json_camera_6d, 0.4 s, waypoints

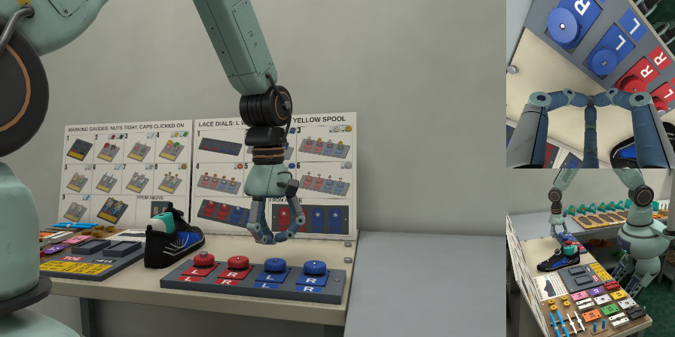R 36 138 744, 5 99 11, -99 3 13, 10, tips 0 -13 132, 11 6 133, -11 6 132. Base. Camera 265, -4 -99 -10
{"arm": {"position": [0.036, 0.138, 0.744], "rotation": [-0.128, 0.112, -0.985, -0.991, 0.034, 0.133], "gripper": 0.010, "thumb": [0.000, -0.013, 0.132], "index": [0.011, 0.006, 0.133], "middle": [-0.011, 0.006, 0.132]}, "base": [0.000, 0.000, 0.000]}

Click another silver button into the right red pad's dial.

{"arm": {"position": [-0.024, 0.143, 0.711], "rotation": [-0.129, 0.106, -0.986, -0.991, 0.029, 0.132], "gripper": 0.000, "thumb": [0.000, -0.007, 0.128], "index": [0.002, 0.001, 0.126], "middle": [-0.002, 0.001, 0.126]}, "base": [0.000, 0.000, 0.000]}
